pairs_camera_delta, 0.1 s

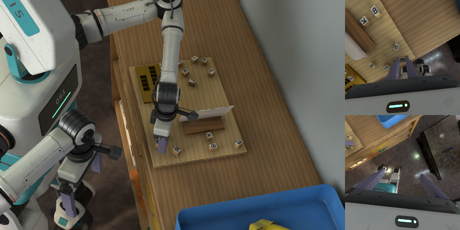R -220 186 1366, -7 62 78, -37 71 -60, 128. L -30 100 1769, -6 62 78, -20 76 -62, 21. Base. Camera 1507, 7 -62 -78

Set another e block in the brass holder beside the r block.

R: position x=+0 y=+0 z=+0 | L: position x=-1 y=-33 z=+3 rotation rx=-0.4 ry=+3.7 rz=+4.7 grip=-21 | base forward=+0 left=+0 turn_left=+0.0
